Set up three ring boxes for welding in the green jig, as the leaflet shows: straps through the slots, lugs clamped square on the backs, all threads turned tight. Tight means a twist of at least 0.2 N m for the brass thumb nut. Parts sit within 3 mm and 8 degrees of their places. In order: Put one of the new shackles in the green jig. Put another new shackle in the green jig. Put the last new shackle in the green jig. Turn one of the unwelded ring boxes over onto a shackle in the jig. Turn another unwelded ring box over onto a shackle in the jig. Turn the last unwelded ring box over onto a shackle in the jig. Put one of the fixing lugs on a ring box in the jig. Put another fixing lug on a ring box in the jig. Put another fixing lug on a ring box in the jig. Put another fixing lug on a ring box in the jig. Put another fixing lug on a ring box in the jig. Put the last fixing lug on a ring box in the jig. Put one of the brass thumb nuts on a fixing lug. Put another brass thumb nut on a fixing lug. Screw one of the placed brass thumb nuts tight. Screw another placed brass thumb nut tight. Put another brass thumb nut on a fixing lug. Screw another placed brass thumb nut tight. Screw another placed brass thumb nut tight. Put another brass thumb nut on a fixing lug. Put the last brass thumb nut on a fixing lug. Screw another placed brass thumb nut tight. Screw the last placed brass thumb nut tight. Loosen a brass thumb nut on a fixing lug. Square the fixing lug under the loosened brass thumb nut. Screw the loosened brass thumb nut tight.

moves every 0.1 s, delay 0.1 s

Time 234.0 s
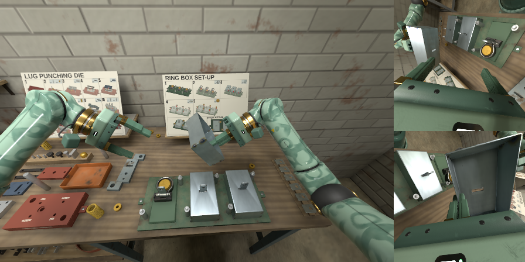C541 R515586330417552481446416505002e591589285 L461575321577563505437578497110e383573265

R488482481502504523500 L533482493502500476500e518533493
R488482482503504523500 L532482493502500477500e523534494
R488482482503503523500 L531482492501500477500e526534493
R489482482502503522500 L530482493501500477500
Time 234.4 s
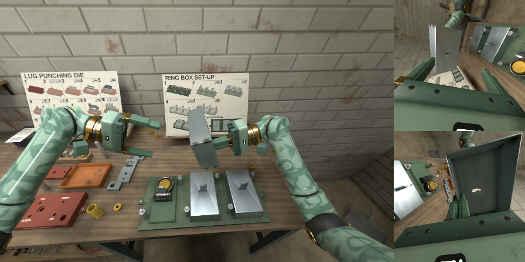C541 R509578323403522489477403503002e586602273 L474567318594532505468595498110e391586262

R490483483502504520500e472522469 L528483493501500478500
R493486487502503516500 L523486494501500482500
R495490491501502512500 L516490495501500488500
R497494495 L508495498501500494500
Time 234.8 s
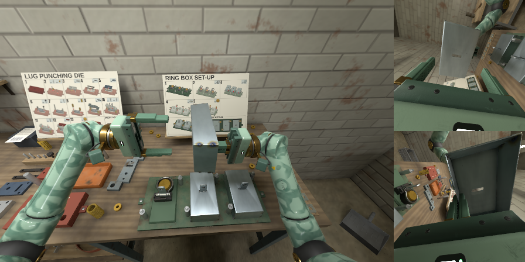C541 R506572317400496494504400501002e575611260 L485560316600504505496600500110e403598259

R499497498500500502500
L500500499
hold
R500498499500500501500 L502499499
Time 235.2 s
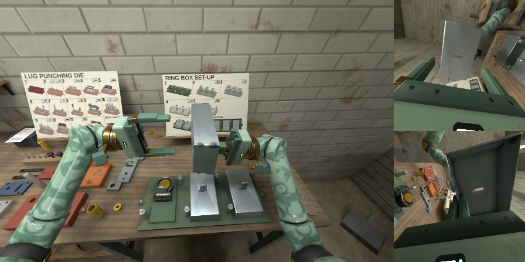C541 R505572316400493494507400501002e574612258 L486560315600500506500600500110e406600259

L509498498500499500500
L518497498
L523497498
L524497498500499499500e517505507
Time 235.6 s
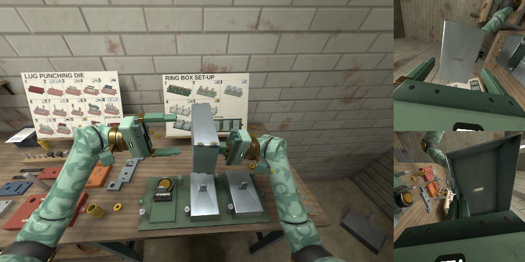C541 R505572316400493494507400501002e574612258 L491559315600500506500600500110e408601260

L523497499e517505506
L520498499e514503506
L517500500e512502506
L514500500e510502505
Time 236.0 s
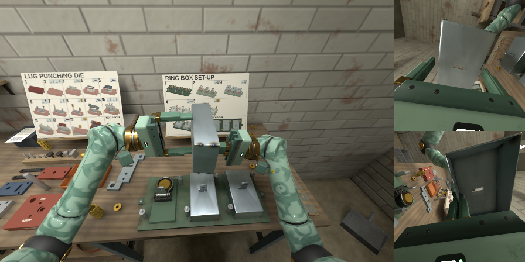C541 R505572316400493494507400501002e573612258 L501558315600499507501600500110e414602263

L508499500e506500503
Le502500501
hold
L500500499500500501460
